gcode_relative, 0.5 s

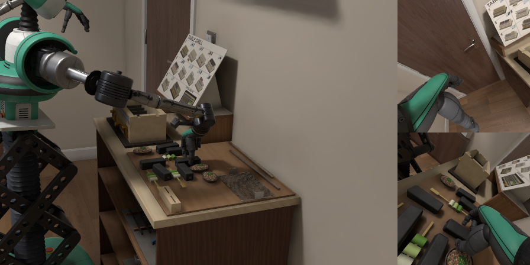R 457 -413 859, -1 0 -100, 18 98 0, 23, tips 15 21 124, 16 73 125, 6 44 74, -10 40 67, -21 39 60. L 364 497 1189, 0 0 -100, -100 0 0, 96, tips 15 12 123, 21 -106 124, 4 -106 125, -13 -107 122, -28 -104 102. Base. Camera -363 -1726 1525, 51 79 -34, 84 -53 5

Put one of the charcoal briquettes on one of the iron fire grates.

T1 G91 G1 X0.0 Y0.0 Z0.0 A0.0 B0.0 C0.0 S14.4
T1 M100 (thumb) -0.2 6.3 0.1
T1 M100 (index) -0.4 -7.1 -0.3
